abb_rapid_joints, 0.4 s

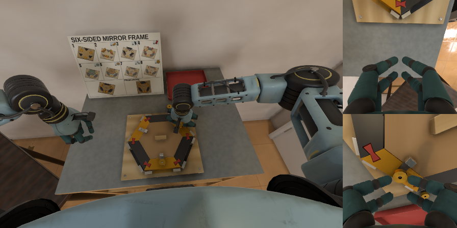R joints 81 31 -104 111 67 -78 16, 414 -77 43, 14 -6 -99, 36 93 0, 26, tips 18 -21 109, 19 21 109, -19 21 109, -19 -21 109. L joints 117 84 -124 135 -93 83 -128, 340 290 140, 0 0 -100, -100 -1 0, 7, tips 19 12 131, 19 -11 131, -19 -12 131, -19 11 131. Torso joints 752. Base. Head -5 58. Camera 122 -5 587, 53 -5 -85, -9 -100 0
T_ROB_R: MoveAbsJ [80.5,30.7,-103.5,110.5,66.7,-78.2,15.8], vmax, fine, tool0;
T_ROB_R: g_MoveTo 25.6;
T_ROB_R: Set_thumb [18.4,-20.9,109.0];
T_ROB_R: Set_index [18.6,20.9,108.8];
T_ROB_R: Set_middle [-18.6,21.0,109.1];
T_ROB_R: Set_ring [-18.6,-20.5,108.6];
T_ROB_L: MoveAbsJ [117.1,83.6,-124.1,135.2,-93.1,82.7,-128.4], vmax, fine, tool0;
T_ROB_L: g_MoveTo 7.0;
T_ROB_L: Set_thumb [18.6,11.9,131.3];
T_ROB_L: Set_index [18.6,-11.2,130.8];
T_ROB_L: Set_middle [-18.6,-11.6,130.8];
T_ROB_L: Set_ring [-18.6,11.2,130.9];
Set_torso [751.7];
Set_base [0.0,0.0,0.0];
Set_head [-5.1,58.0];

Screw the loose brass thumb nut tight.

T_ROB_R: MoveAbsJ [84.3,32.6,-107.4,111.5,71.2,-66.4,-45.7], vmax, fine, tool0;
T_ROB_R: g_MoveTo 26.4;
T_ROB_R: Set_thumb [18.4,-21.5,109.0];
T_ROB_R: Set_index [18.6,20.7,108.9];
T_ROB_R: Set_middle [-18.6,20.6,108.6];
T_ROB_R: Set_ring [-18.6,-20.7,108.7];
T_ROB_L: g_MoveTo 7.3;
T_ROB_L: Set_index [18.6,-11.6,130.9];
T_ROB_L: Set_middle [-18.6,-11.9,131.0];
T_ROB_L: Set_ring [-18.6,11.6,131.1];
Set_base [0.0,0.1,0.0];
